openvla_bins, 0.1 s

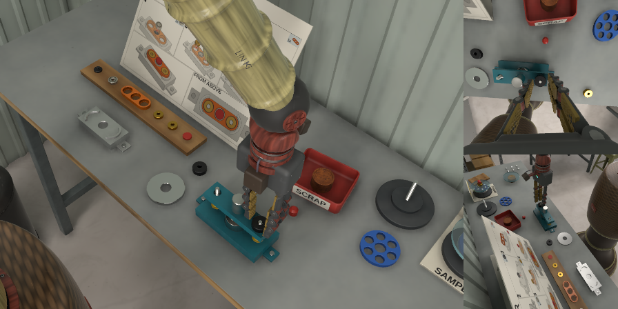R 52 105 913, -4 63 78, 81 47 -34, 34. Camera 867, 4 -63 -77

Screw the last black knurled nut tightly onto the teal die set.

126 118 120 129 108 103 82
